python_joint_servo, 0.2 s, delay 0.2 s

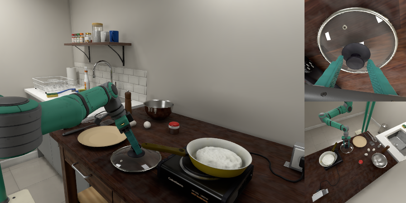R joints -3 87 -94 123 -119 79 -111, 361 502 55, 23 38 -90, -86 51 0, 62. Camera 933 3 459, -67 69 -25, 71 70 2
arm.servo_j([-0.049, 1.512, -1.634, 2.141, -2.080, 1.371, -1.938])
arm.gripper.move(0.062)

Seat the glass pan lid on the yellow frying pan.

arm.servo_j([-0.049, 1.511, -1.637, 2.141, -2.084, 1.371, -1.936])
arm.gripper.move(0.022)
